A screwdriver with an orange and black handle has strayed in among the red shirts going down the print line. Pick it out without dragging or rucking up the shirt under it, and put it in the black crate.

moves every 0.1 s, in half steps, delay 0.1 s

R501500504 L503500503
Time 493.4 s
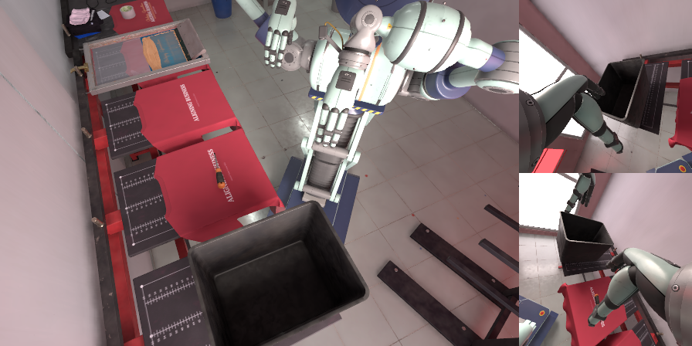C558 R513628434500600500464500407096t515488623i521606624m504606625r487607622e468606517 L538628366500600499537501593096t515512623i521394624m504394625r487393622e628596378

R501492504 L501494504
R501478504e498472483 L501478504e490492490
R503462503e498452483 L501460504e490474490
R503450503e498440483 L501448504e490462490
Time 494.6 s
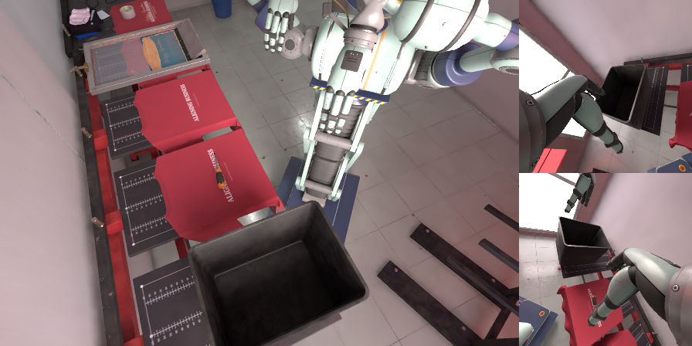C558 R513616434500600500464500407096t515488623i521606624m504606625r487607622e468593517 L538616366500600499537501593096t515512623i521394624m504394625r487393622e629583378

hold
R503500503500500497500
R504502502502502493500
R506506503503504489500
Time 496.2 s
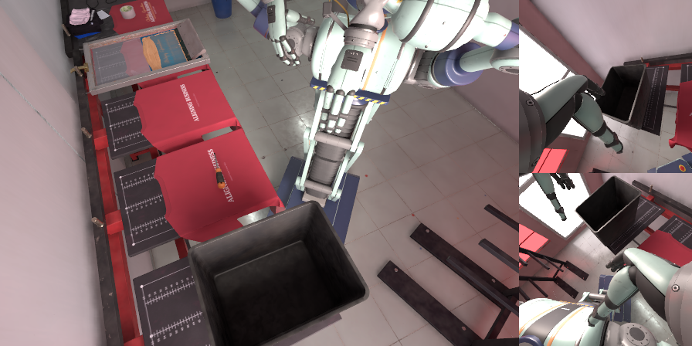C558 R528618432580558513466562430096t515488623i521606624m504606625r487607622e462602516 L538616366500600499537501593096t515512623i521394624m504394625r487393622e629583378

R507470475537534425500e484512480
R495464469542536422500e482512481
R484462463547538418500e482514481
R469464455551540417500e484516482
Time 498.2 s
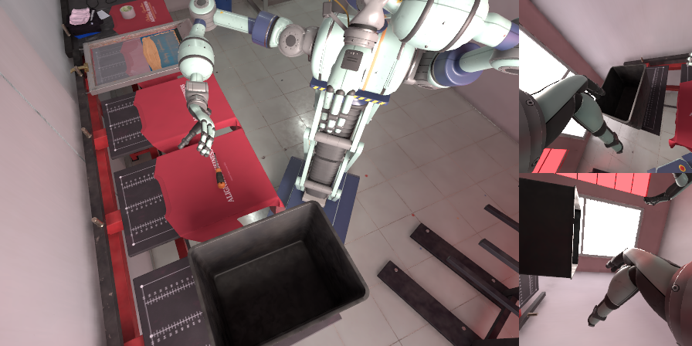C558 R445672377457537417577466445096t515488623i521606624m504606625r487607622e448636512 L538616366500600499537501593096t515512623i521394624m504394625r487393622e629584378

R459610508551514505500e483570456
R481604515552504503500e485564451 Le489514488
R492596521551496502500
R505592523554488499500
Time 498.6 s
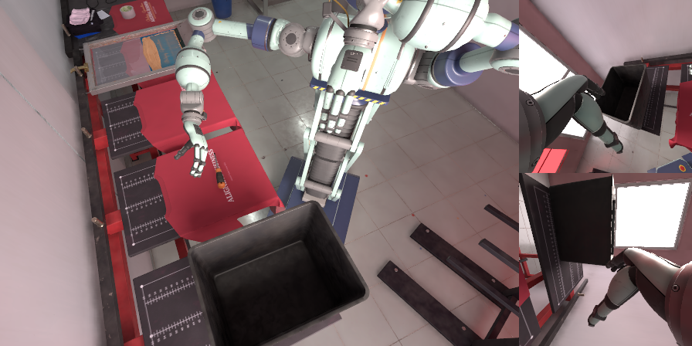C558 R437694379451561438573490432096t515488623i521606624m504606625r487607622e446644507 L538616366500600499537501593096t515512623i521394624m504394625r487393622e629584378

R516586526551482496500e485544437
R522570529545478496500e487528439
R527554529543474496500
R531542531540470493500
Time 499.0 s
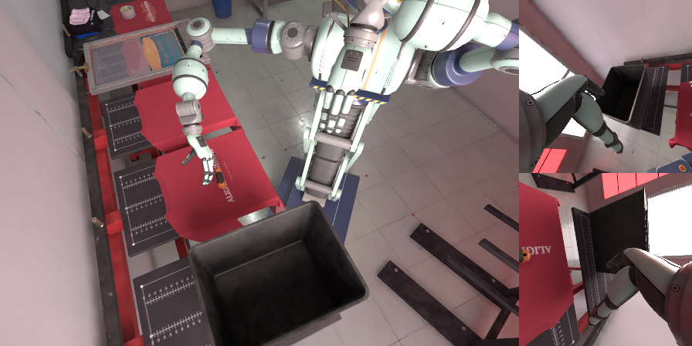C558 R441712385459581457582512444096t515488623i521606624m504606625r487607622e444649500 L538616366500600499537501593096t515512623i521394624m504394625r487393622e628584378

R533534535537470493500e491518437
R533524535534468493500e492508439
R531512534530468491500e492504436
R530506532529468490500e495504442
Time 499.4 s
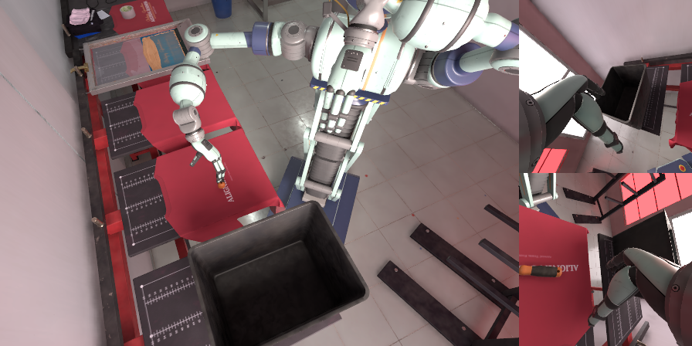C558 R448719392472592472593519469096t515488623i521606624m504606625r487607622e443651493 L538615366500600499537501593096t515512623i521394624m504394625r487393622e628584378

R526500531526468490500e495502439
R523494531523470489500e496500440
R519490529520472489500e498500448
R519484526517472489500e498494445
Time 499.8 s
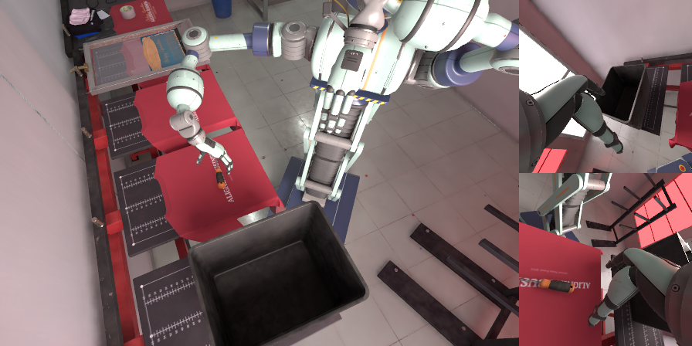C558 R453719399484598484599515494096t515488623i521606624m504606625r487607622e442650487 L538616366500600499537501593096t515512623i521394624m504394625r487393622e628584378

R515484525516474491500e499494446
R512482522513478491500e500496453
R511482520512482492500e500496456
R509482519512482492500e500494453
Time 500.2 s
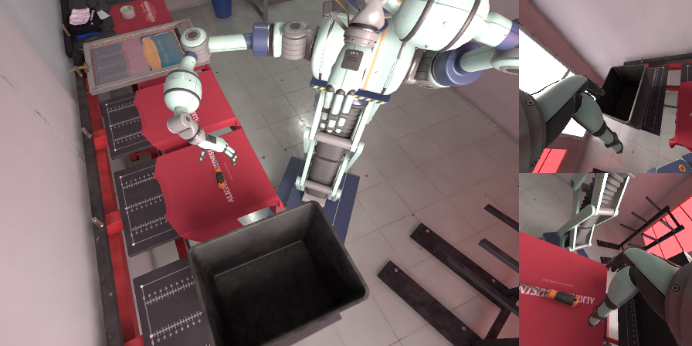C558 R456716403493600493599507513096t515488623i521606624m504606625r487607622e441648482 L538615366500600499537501593096t515512623i521394624m504394625r487393622e628583378

R507484516509484492500e502496458
R504484513506488495500e501496463
R505488512504490496500e501496463
R504492510504494496500
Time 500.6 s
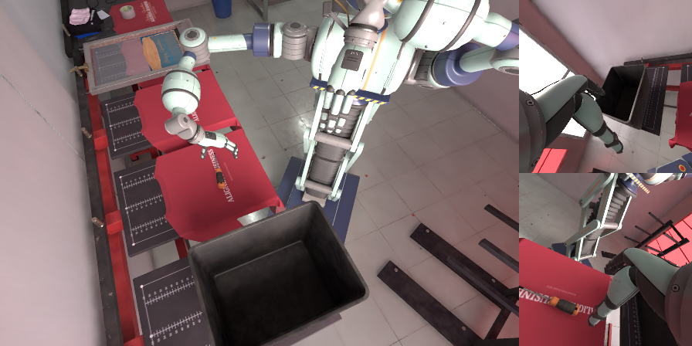C558 R457712406499600498597502524096t515488623i521606624m504606625r487607622e441646479 L538615366500600499537501593096t515512623i521394624m504394625r487393622e628584378

R501494507503496497500
R501496504
hold
hold
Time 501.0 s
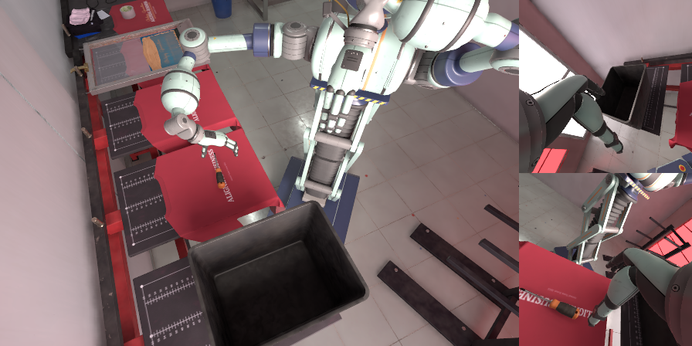C558 R457712407500600500597500526096t515488623i521606624m504606625r487607622e441646478 L538616366500600499537501593096t515512623i521394624m504394625r487393622e628584378

hold
hold
R501498504
R503498506
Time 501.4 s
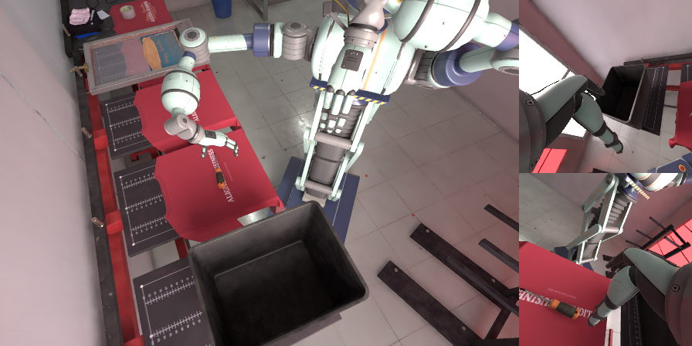C558 R457712407500600500597500526096t515488623i521606624m504606625r487607622e441646478 L538616366500600499537501593096t515512623i521394624m504394625r487393622e628584378

hold
hold
R501518504t500501500i500499500m500499500r500499500
R501540501t500504501i500496501m500496500r500496500
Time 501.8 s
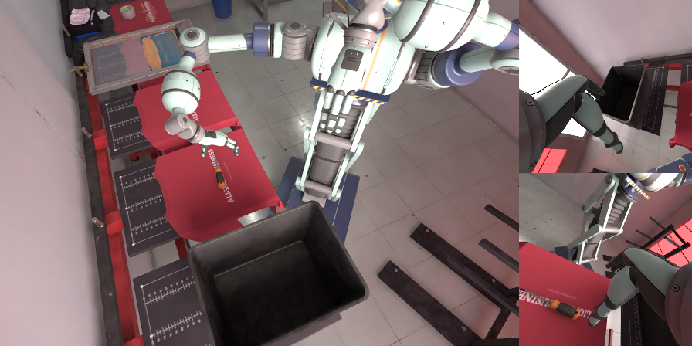C558 R458712407500600500597500526096t515488623i521606624m504606625r487607622e441646479 L538616366500600499537501593096t515512623i521394624m504394625r487393622e628584378

R501564501501500501500t500507501i500493501m500492500r500493500
R501576501t500509501i500491501m500490500r500491500
R500578503t500510500i500490500m500489500r500490500
R500568503t500511500i500490500m500489500r500489500e506524451
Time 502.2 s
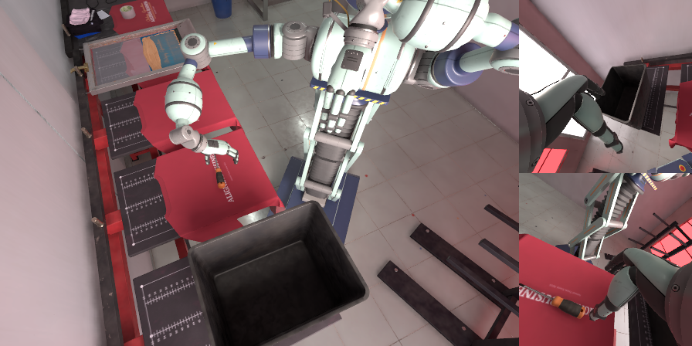C558 R458726407500600501597500526085t515497624i521596626m504597625r488598622e442649476 L538616366500600499537501593096t515512623i521394624m504394625r487393622e628584378

R501552504t500511500i500490500m500489500r500489500
R501532504t500506500i500495500m500490500r500489500
R503516506t500506500i500496500m500495500r500495500
R501504504t500505500i500496500m500497500r500497500
